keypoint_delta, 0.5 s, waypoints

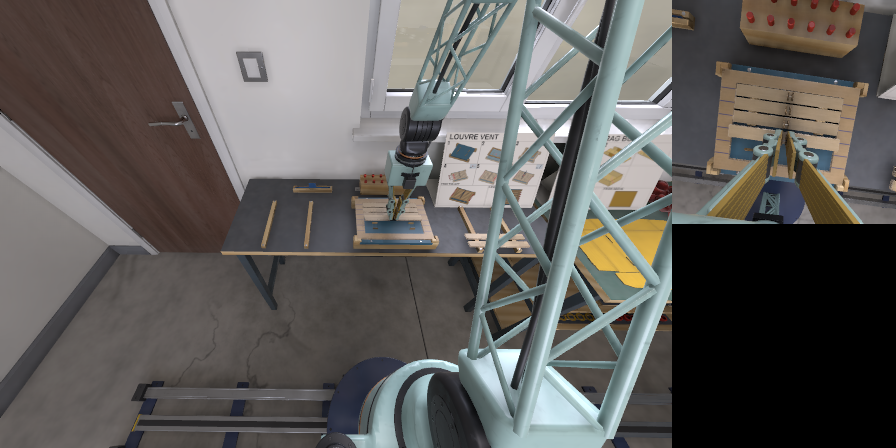R 219 620 570, 1 100 0, 100 -1 -1, 10. Base. Head 0 50. Camera 707, 0 77 64, 100 0 0

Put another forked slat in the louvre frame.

R501504498510501504491501504 B500499500 E503500
